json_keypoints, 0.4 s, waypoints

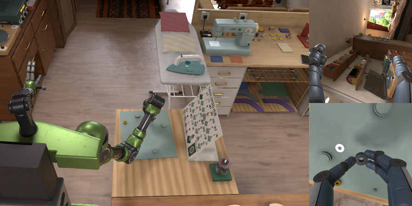R 581 -462 827, 0 0 -100, -82 -57 0, 16, tips 0 -17 145, 12 15 147, -12 17 147. L 642 220 1121, 95 0 32, 32 0 -95, 126, tips 0 75 145, 12 -74 147, -12 -74 147. Base. Camera -622 -440 2203, 70 -3 -71, 3 -100 7
{"right": {"points": [580.9, -462.3, 947.4, 595.8, -452.0, 827.4, 566.1, -472.8, 827.4], "thumb": [0.0, -17.2, 145.5], "index": [11.5, 15.4, 146.8], "middle": [-11.5, 17.0, 146.6]}, "left": {"points": [528.8, 220.3, 1082.2, 665.8, 220.2, 1051.5, 619.0, 220.2, 1189.9], "thumb": [0.0, 75.2, 145.4], "index": [11.5, -74.1, 146.5], "middle": [-11.5, -74.1, 146.5]}, "base": [0.0, 0.0, 0.000]}

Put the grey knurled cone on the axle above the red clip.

{"right": {"points": [529.6, -576.8, 1054.6, 539.5, -574.7, 934.6, 518.7, -579.8, 934.7], "thumb": [0.0, -12.9, 144.1], "index": [11.5, 11.6, 145.7], "middle": [-11.5, 14.1, 145.9]}, "left": {"points": [528.6, 219.8, 1082.3, 665.7, 219.7, 1051.5, 619.0, 219.9, 1189.9]}, "base": [-0.1, -0.2, 0.001]}
